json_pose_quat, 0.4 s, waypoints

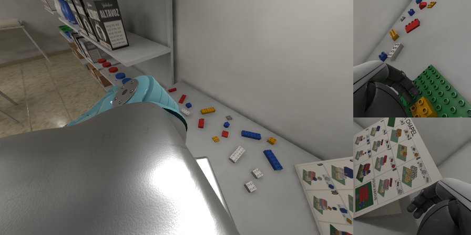R 469 -300 238, 0 0 -100, 96 29 0, 51, tips 15 14 124, 21 80 125, 4 79 125. L 9 579 37, 0 -1 -100, -100 -9 0, 40, tips 15 -19 124, 24 -74 125, 7 -74 125. Base. Head 78 49. Camera 91 77 583, 14 65 -75, 98 -21 0
{"right": {"position": [0.469, -0.300, 0.238], "rotation": [0.001, 0.596, 0.803, 0.000], "gripper": 0.051, "thumb": [0.015, 0.014, 0.124], "index": [0.021, 0.080, 0.125], "middle": [0.004, 0.079, 0.125]}, "left": {"position": [0.009, 0.579, 0.037], "rotation": [0.003, 0.738, -0.675, 0.001], "gripper": 0.040, "thumb": [0.015, -0.019, 0.124], "index": [0.024, -0.074, 0.125], "middle": [0.007, -0.074, 0.125]}, "base": [0.000, 0.000, 0.000], "head": [1.360, 0.849]}

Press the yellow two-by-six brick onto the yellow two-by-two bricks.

{"right": {"thumb": [0.015, 0.013, 0.124]}, "left": {"position": [0.048, 0.580, 0.090], "rotation": [0.003, 0.786, -0.618, 0.001], "gripper": 0.045, "thumb": [0.015, -0.017, 0.124], "index": [0.024, -0.077, 0.125], "middle": [0.007, -0.077, 0.125]}, "base": [0.000, 0.000, -0.001]}
